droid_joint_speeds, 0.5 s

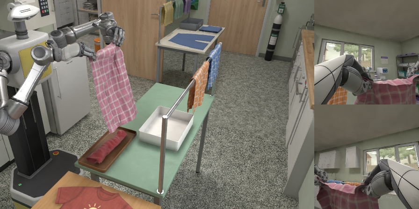R joints 51 48 -17 134 40 -60 76, 608 -100 1371, 40 76 -50, 77 1 64, 0, tips 18 46 134, 25 55 136, 5 51 136, -12 52 131. L joints 81 83 -71 129 4 -26 135, 609 105 1372, 41 -76 -50, -77 1 -64, 0, tips 17 -44 134, 26 -54 136, 7 -54 137, -12 -51 131. Torso joints 765. Base. Camera 1359 -1133 1847, -32 80 -51, 92 39 4

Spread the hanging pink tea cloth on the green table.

[0.00, 0.00, 0.00, 0.00, 0.00, 0.00, 0.00, 1.00, 0.000, 0.000, 0.000, 0.000, 0.000, 0.000, 0.000, 0.000, 0.000, 0.000, 0.000, 0.000, 0.00, 0.00, 0.00, 0.00, 0.00, 0.00, 0.00, 1.00, 0.000, 0.000, 0.000, 0.000, 0.000, 0.000, 0.000, 0.000, 0.000, 0.000, 0.000, 0.000, 0.000, -0.010, 0.260, 0.003]
